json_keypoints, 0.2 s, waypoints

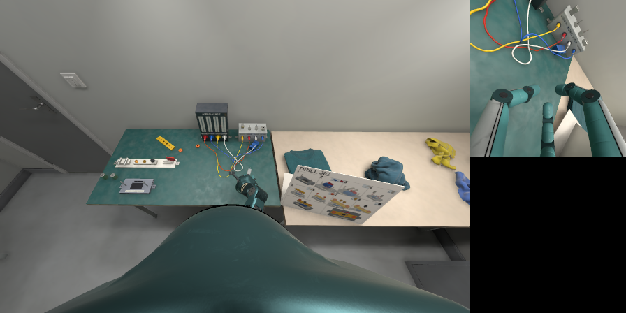R 489 -115 929, 76 -28 -58, -3 -91 40, 31, tips 0 -24 153, 20 12 153, -20 12 152. Base. Camera 94 -6 1715, 55 -4 -83, -7 -100 0
{"arm": {"points": [397.4, -80.6, 999.3, 489.7, -91.4, 919.2, 488.1, -137.7, 939.6], "thumb": [0.0, -23.7, 152.6], "index": [20.4, 11.8, 152.9], "middle": [-20.4, 11.8, 152.4]}, "base": [0.0, 0.0, 0.000]}

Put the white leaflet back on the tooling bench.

{"arm": {"points": [400.8, -79.3, 997.9, 492.6, -90.5, 917.4, 491.2, -136.3, 937.8], "thumb": [0.0, -23.4, 152.7], "index": [20.3, 11.5, 152.9], "middle": [-20.9, 12.0, 152.5]}, "base": [-24.6, 0.2, -0.022]}
